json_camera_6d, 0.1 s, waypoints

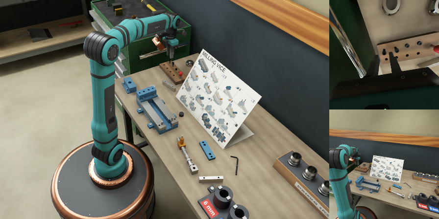R 33 -334 1686, -1 72 70, 49 61 -62, 28. Camera 1842, 1 -72 -70
{"arm": {"position": [0.033, -0.334, 1.686], "rotation": [0.871, -0.336, 0.358, 0.491, 0.611, -0.621], "gripper": 0.028}}

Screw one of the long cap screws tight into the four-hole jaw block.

{"arm": {"position": [0.033, -0.320, 1.699], "rotation": [0.871, -0.336, 0.358, 0.491, 0.608, -0.624], "gripper": 0.028}}
